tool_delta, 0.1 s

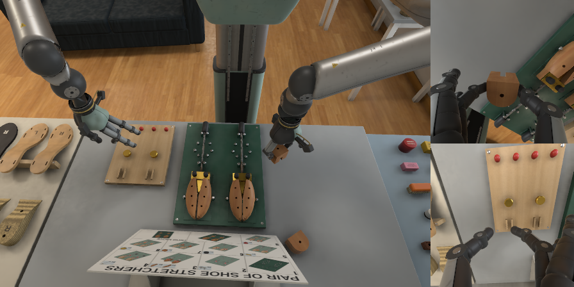R -367 639 462, 0 100 0, 100 0 -5, 30, tips 0 -25 145, 23 103 129, 0 23 147, -23 98 133. L 190 684 439, 0 100 0, -85 0 -53, 44, tips 0 31 145, 23 -80 145, 0 -30 146, -23 -78 145. Base. Camera 775, -2 82 57, 100 2 0

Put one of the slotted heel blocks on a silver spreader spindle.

R500500500500500500499t500501500i500500500m500500500r500504496 L448531499500500533486t500479493i500500500m500532488r500500500 B500500500
